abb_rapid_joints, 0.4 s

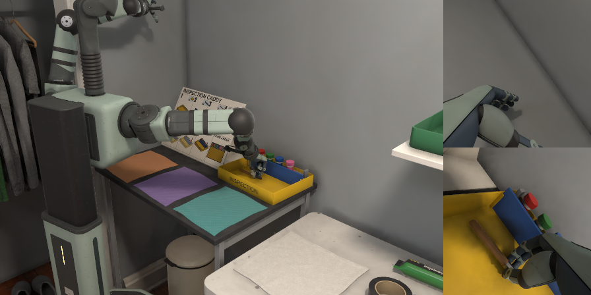R joints 118 73 40 110 38 26 -52, 484 -400 22, 0 -2 -100, 98 -21 0, 8, tips 13 28 105, 20 49 105, 5 48 106, -8 35 47. L joints 169 2 51 78 76 8 9, 546 137 630, 79 18 -58, -44 -49 -75, 80, tips 12 7 104, 18 -85 106, 3 -86 105, -11 -86 102. Torso joints 734. Base. Camera -872 -1075 757, 79 49 -38, 53 -85 0
T_ROB_R: MoveAbsJ [117.9,73.3,40.3,109.5,38.4,26.0,-51.8], vmax, fine, tool0;
T_ROB_R: g_MoveTo 7.6;
T_ROB_R: Set_thumb [13.0,28.1,105.2];
T_ROB_R: Set_index [19.7,48.8,105.0];
T_ROB_R: Set_middle [4.9,47.8,106.0];
T_ROB_R: Set_ring [-8.3,35.1,47.4];
T_ROB_L: MoveAbsJ [168.6,2.1,51.5,77.6,76.0,7.8,9.2], vmax, fine, tool0;
T_ROB_L: g_MoveTo 79.7;
T_ROB_L: Set_thumb [12.4,6.8,104.0];
T_ROB_L: Set_index [17.8,-85.2,105.6];
T_ROB_L: Set_middle [3.2,-85.9,105.0];
T_ROB_L: Set_ring [-10.8,-86.4,101.9];
Set_torso [733.6];
Set_base [0.0,0.0,0.0];

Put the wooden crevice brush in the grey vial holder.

T_ROB_R: MoveAbsJ [120.1,73.8,40.8,110.3,41.1,25.4,-51.1], vmax, fine, tool0;
T_ROB_R: g_MoveTo 0.0;
T_ROB_R: Set_thumb [13.8,39.5,101.8];
T_ROB_R: Set_index [19.1,45.1,103.7];
T_ROB_R: Set_middle [5.2,42.1,102.7];
T_ROB_R: Set_ring [-9.1,35.9,46.6];
T_ROB_L: g_MoveTo 79.6;
T_ROB_L: Set_thumb [12.4,6.6,104.0];
T_ROB_L: Set_index [17.8,-85.3,104.8];
T_ROB_L: Set_middle [3.3,-86.1,104.9];
T_ROB_L: Set_ring [-10.9,-86.5,101.9];
Set_base [0.0,0.1,0.0];
